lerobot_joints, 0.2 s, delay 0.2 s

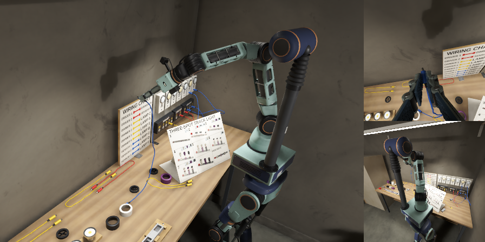R joints -38 16 39 87 -56 61 75, 397 495 527, 70 22 -67, 31 -95 1, 11. Torso joints 424. Base. Camera -433 1258 1036, 55 -69 -48, -74 -67 10
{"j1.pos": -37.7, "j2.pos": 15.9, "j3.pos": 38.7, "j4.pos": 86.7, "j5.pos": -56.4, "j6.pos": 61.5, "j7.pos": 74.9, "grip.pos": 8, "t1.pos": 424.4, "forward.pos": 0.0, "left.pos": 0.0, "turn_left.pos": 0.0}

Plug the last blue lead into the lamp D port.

{"j1.pos": -38.8, "j2.pos": 15.1, "j3.pos": 37.8, "j4.pos": 76.9, "j5.pos": -56.2, "j6.pos": 68.9, "j7.pos": 70.0, "grip.pos": 0, "t1.pos": 424.3, "forward.pos": 0.0, "left.pos": -0.2, "turn_left.pos": 0.0}
